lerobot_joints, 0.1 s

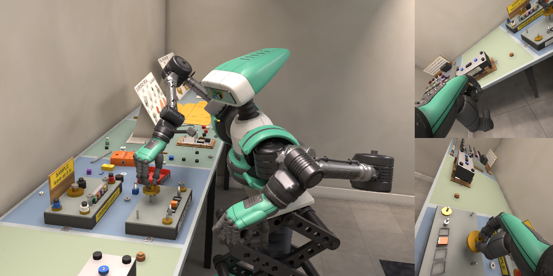R joints 147 17 -109 115 84 -46 67, 449 124 109, 3 6 -100, 76 65 6, 6, tips 19 33 124, 21 59 127, 6 50 124, -10 43 56, -22 41 51. L joints 96 136 -63 105 126 -74 -36, 284 580 167, 1 0 -100, -99 16 -1, 23, tips 16 -20 107, 17 -73 108, 6 -43 74, -10 -40 66, -22 -39 60. Torso joints 115. Base. Camera 509 1290 663, -19 -93 -33, -98 18 5
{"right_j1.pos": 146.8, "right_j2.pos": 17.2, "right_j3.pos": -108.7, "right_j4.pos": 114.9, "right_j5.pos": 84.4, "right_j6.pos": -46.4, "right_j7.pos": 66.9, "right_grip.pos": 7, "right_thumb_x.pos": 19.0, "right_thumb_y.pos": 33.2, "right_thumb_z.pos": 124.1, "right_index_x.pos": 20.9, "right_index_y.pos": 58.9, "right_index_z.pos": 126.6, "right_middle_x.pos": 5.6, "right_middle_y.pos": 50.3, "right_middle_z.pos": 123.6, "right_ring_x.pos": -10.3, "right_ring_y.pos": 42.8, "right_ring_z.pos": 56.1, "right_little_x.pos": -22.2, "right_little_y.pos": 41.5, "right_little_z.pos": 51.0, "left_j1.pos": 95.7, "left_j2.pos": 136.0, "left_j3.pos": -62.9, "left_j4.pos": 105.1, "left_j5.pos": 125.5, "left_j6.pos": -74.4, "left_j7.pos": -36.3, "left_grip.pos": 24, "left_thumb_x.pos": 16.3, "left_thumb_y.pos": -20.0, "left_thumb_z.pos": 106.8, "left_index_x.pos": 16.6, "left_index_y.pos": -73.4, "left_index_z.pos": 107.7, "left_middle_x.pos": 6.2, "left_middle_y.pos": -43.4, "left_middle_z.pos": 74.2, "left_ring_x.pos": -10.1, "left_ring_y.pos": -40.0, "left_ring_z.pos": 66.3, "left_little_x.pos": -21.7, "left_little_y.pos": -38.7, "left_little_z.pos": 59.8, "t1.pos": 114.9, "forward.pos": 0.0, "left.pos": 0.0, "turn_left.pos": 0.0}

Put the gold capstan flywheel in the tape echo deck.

{"right_j1.pos": 146.5, "right_j2.pos": 17.4, "right_j3.pos": -109.1, "right_j4.pos": 115.5, "right_j5.pos": 83.1, "right_j6.pos": -45.9, "right_j7.pos": 68.0, "right_grip.pos": 0, "right_thumb_x.pos": 17.0, "right_thumb_y.pos": 51.2, "right_thumb_z.pos": 118.2, "right_index_x.pos": 19.9, "right_index_y.pos": 38.9, "right_index_z.pos": 118.6, "right_middle_x.pos": 5.6, "right_middle_y.pos": 45.3, "right_middle_z.pos": 120.6, "right_ring_x.pos": -10.7, "right_ring_y.pos": 42.3, "right_ring_z.pos": 56.4, "right_little_x.pos": -21.6, "right_little_y.pos": 41.5, "right_little_z.pos": 51.9, "left_j1.pos": 95.7, "left_j2.pos": 136.0, "left_j3.pos": -62.9, "left_j4.pos": 105.1, "left_j5.pos": 125.5, "left_j6.pos": -74.4, "left_j7.pos": -36.3, "left_grip.pos": 24, "left_thumb_x.pos": 15.8, "left_thumb_y.pos": -20.1, "left_thumb_z.pos": 106.8, "left_index_x.pos": 16.5, "left_index_y.pos": -73.6, "left_index_z.pos": 107.9, "left_middle_x.pos": 6.2, "left_middle_y.pos": -43.6, "left_middle_z.pos": 73.9, "left_ring_x.pos": -10.1, "left_ring_y.pos": -39.9, "left_ring_z.pos": 66.2, "left_little_x.pos": -21.4, "left_little_y.pos": -38.6, "left_little_z.pos": 59.8, "t1.pos": 115.0, "forward.pos": 0.0, "left.pos": 0.0, "turn_left.pos": 0.0}
